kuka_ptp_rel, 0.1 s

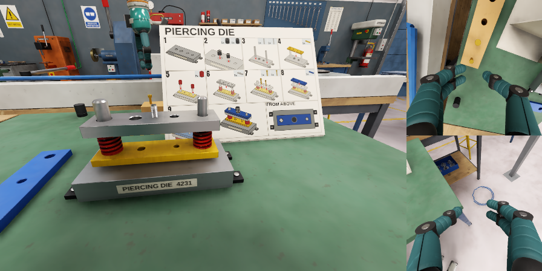R joints 94 83 -93 115 -125 32 -35, 571 -247 974, 67 27 -69, 37 -93 -1, 44, tips 0 -31 146, 12 30 147, -12 30 147. L joints 93 90 -88 54 -72 88 -127, 462 629 1020, 2 -1 -100, -35 -94 0, 30, tips 0 24 145, 12 -23 147, -12 -23 147. Torso joints 470. Base. Head 46 26. Camera 172 66 1052, 63 65 -44, 72 -70 0

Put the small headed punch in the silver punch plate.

R: PTP_REL {A1 0.12, A2 0.14, A3 0.05, A4 0.11, A5 0.06, A6 0.04, A7 -0.04}
R: GRIP(44.4)
L: PTP_REL {A1 0.44, A2 -0.11, A3 -3.18, A4 0.40, A5 1.60, A6 -2.21, A7 -0.18}
L: GRIP(30.1)
